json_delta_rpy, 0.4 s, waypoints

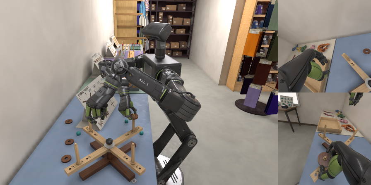R 239 207 207, -42 24 -87, 49 87 1, 32, tips 16 15 109, 16 78 108, 6 45 63, -10 43 56, -22 42 51. L 441 437 374, 0 0 -100, -90 -44 0, 22, tips 15 -28 124, 24 -66 125, 6 -66 125, -10 -41 66, -21 -39 60. Base. Camera 438 1068 772, -23 -88 -42, -97 25 1

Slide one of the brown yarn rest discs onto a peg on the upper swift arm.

{"right": {"position": {"x": 0.2, "y": -0.3, "z": -37.8}, "grip": 0.17, "thumb": {"thumb_x": 0.5, "thumb_y": 4.7, "thumb_z": -0.5}, "index": {"index_x": 1.0, "index_y": -4.3, "index_z": -0.9}, "middle": {"middle_x": 0.0, "middle_y": -0.7, "middle_z": 0.8}, "ring": {"ring_x": -0.1, "ring_y": 0.2, "ring_z": -0.2}, "little": {"little_x": 0.3, "little_y": 0.0, "little_z": 0.0}}, "left": {"position": {"x": 0.0, "y": -0.1, "z": -0.1}, "rotation": {"roll": 0.1, "pitch": 0.0, "yaw": 0.0}, "thumb": {"thumb_x": 0.1, "thumb_y": -0.2, "thumb_z": 0.1}, "index": {"index_x": 0.0, "index_y": -0.1, "index_z": 0.0}, "middle": {"middle_x": 0.0, "middle_y": -0.1, "middle_z": 0.0}, "ring": {"ring_x": 0.0, "ring_y": 0.0, "ring_z": -0.9}, "little": {"little_x": 0.3, "little_y": 0.1, "little_z": 0.0}}, "base": {"forward": -0.1, "left": 0.0, "turn_left": 0.0}}
